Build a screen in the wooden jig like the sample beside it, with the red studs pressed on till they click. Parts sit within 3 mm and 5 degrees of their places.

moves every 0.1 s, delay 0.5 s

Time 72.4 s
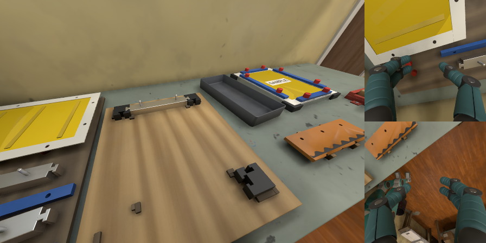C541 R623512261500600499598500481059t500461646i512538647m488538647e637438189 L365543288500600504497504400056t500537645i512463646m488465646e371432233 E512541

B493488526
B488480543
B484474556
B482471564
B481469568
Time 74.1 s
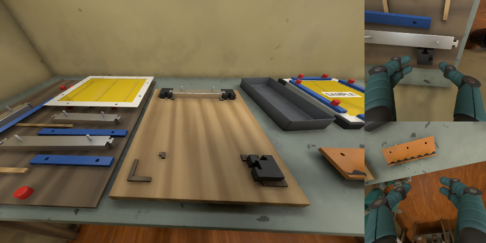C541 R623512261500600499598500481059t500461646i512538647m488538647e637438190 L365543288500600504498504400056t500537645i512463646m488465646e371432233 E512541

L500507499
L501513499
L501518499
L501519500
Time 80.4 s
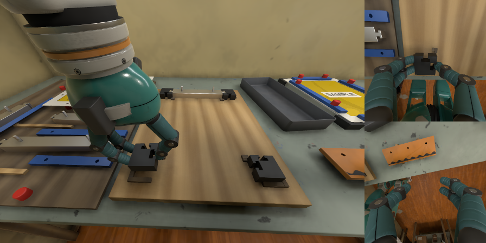C541 R623512261500600499598500481059t500461646i512538647m488538647e637438190 L490545279503600507600497494038t500527645i512472646m488473646e415486291 E512541

hold
L500501500
L500503501
L500505501
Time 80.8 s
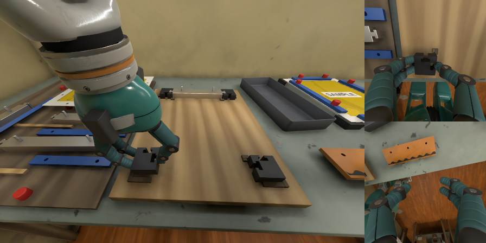C541 R623512261500600499598500481059t500461646i512538647m488538647e637438190 L490547278504600507600497495038t500527645i512472646m488473646e415488290 E512541

L500504500
L499502498
L498501498
L498502499498500502500
L500502500496500504500
L501503501496500505500
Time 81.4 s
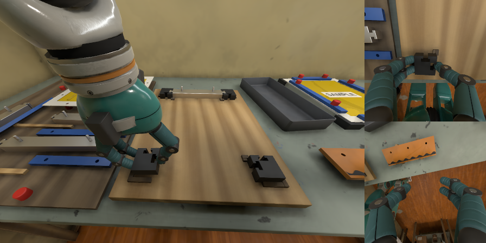C541 R623512261500600499598500481059t500461646i512538647m488538647e637438189 L489548279503600507600497495038t500527645i512472646m488473646e415489290 E512541

L501503502496500504500
hold
hold
hold
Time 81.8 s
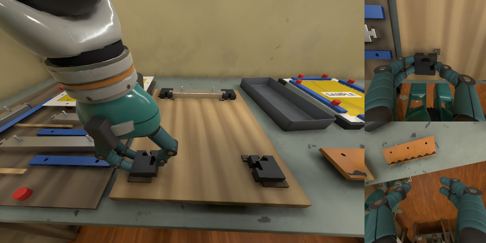C541 R623512261500600499598500481059t500461646i512538647m488538647e637438190 L489549278503600506600498495038t500527645i512472646m488473646e415489290 E512541

L500501500t500492498i500506499m500506499
Lt500501500i500501500m500501500
Lt500501500i500498500m500498500
Lt500502500i500497500m500497500
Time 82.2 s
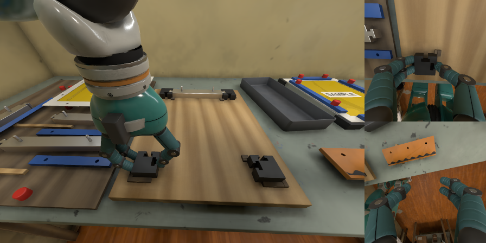C541 R623512261500600499598500481059t500461646i512538647m488538647e637438190 L489550279497600500600503495038t500527645i512472646m488473646e417489291 E512541

Lt500503500i500496500m500496500
Lt500507500i500493500m500493500
Lt500507500i500495500
hold
L500498500
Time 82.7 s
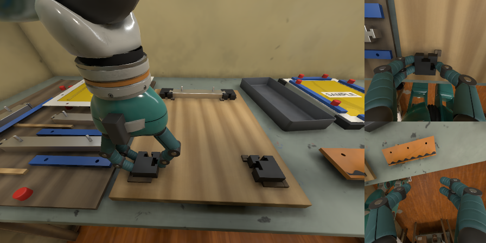C541 R623512261500600499598500481059t500461646i512538647m488538647e637438190 L489550279497600500600503495041t500529645i512471647m488471646e417489291 E512541

L500492500i500499500
L497485501500498500500t500495500i500505500m500505500
L490481502500492500500
L480482503500484500500m500505500
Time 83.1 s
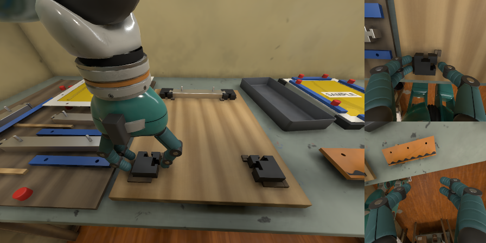C541 R623512261500600499598500481059t500461646i512538647m488538647e637438190 L489550279497600500600503495054t500536645i512465646m488465646e417489291 E512541

L467489504500474500500t500499500i500501500m500501500
L457497506500467500500t500493499i500506499m500505499
L452500506500463501500t500499500i500501500m500501500
L451500506499461501500t500493499i500505499m500506499
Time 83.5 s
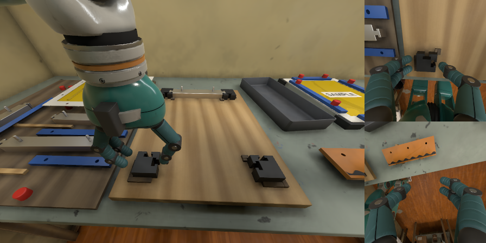C541 R623512261500600499598500481059t500461646i512538647m488538647e637438190 L488546279497600500600503497052t500535645i512467647m488466646e417487292 E512541

L452500506499461500500t500501501i500499501m500500501
L451500507500461500500
L451500507500461500500
L451500506500462500500m500499500
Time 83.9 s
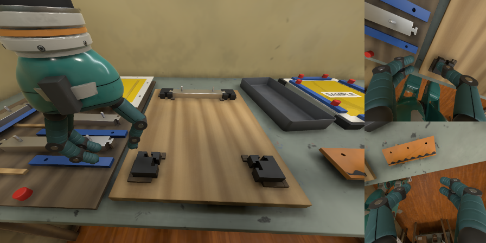C541 R623512261499600499598500481059t500461646i512538647m488538647e637438189 L473542281497600499593503537042t500530645i512471646m488471646e403483286 E512541

L452500506500462501500
L452500507500461501500
L451500507500461500500
L451500506500462500500
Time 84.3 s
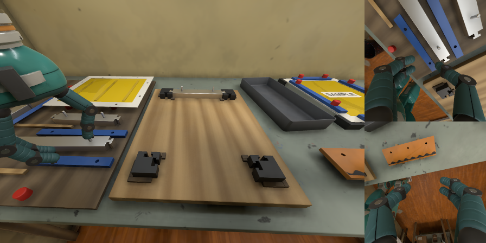C541 R623512261499600499598500481059t500461646i512538647m488538647e637438189 L452542283498600497557503582041t500529646i512471647m488471647e383474272 E512541

L451500506500462500500
L451500506500462500500
L451500506500461500500
L452500506500461500500
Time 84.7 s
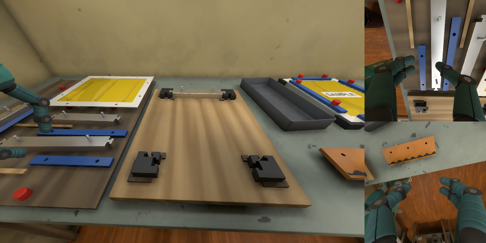C541 R623512261499600499598500481059t500461646i512538647m488538647e637438189 L432542286500600496503504600042t500530646i512471647m488471647e371461255 E512541

L452500506500462500500
L452500506500462500500
L453500506500463500500
L457501505500466500500
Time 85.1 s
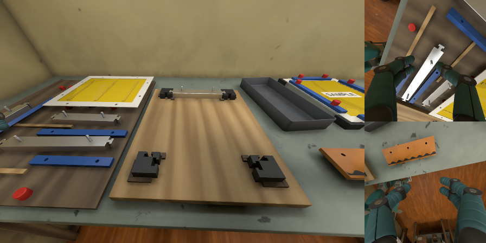C541 R623512261500600499598500481059t500461646i512538647m488538647e637438189 L410542288502600497448504585042t500530646i512471647m488471647e368446243 E512541

L465503504500472500500
L475506503500480500500
L485508502500488501500
L493507501500494501500
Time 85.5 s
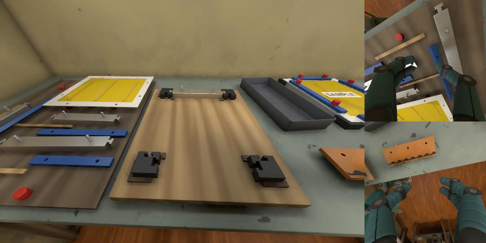C541 R623512261500600499598500481059t500461646i512538647m488538647e637438190 L390542291504600498410504543042t500530646i512471647m488471647e369438237 E512541

L498504500
L499501500
hold
hold
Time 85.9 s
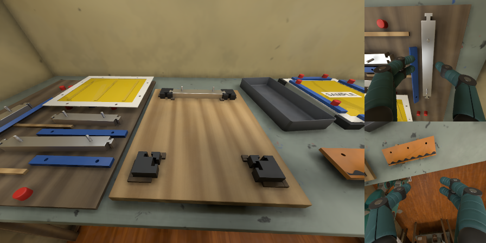C541 R623512261500600499598500481059t500461646i512538647m488538647e637438190 L376544293504600500400504507042t500530646i512471647m488471647e369437236 E512541

L500505500
L501510500
L500514500
L500514500
L500512500
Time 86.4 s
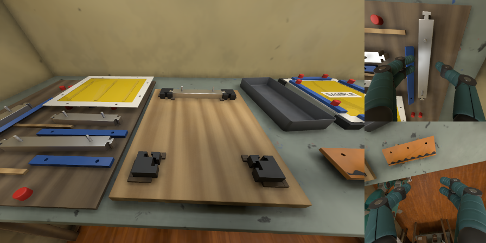C541 R623512261500600499598500481059t500461646i512538647m488538647e637438190 L375545293504600500400504504042t500530646i512471647m488471647e369438236 E512541

L500509500t500495500i500505500m500504500
L500506500t500488500i500513500m500512500
L500504500t500494500i500506500m500506500
Lt500492497i500506498m500506498
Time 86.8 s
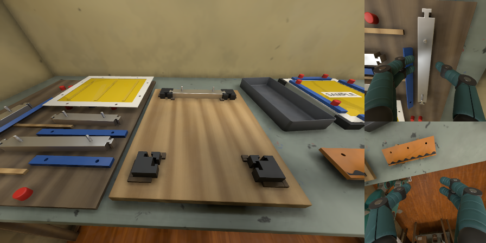C541 R623512261500600499598500481059t500461646i512538647m488538647e637438190 L375550293504600500400504504042t500530646i512471647m488471647e368441238 E512541

Lt500485493i500511495m500510496
Lt500476488i500518492m500518493
Lt500475488i500520492m500520493
Lt500473487i500523491m500522492
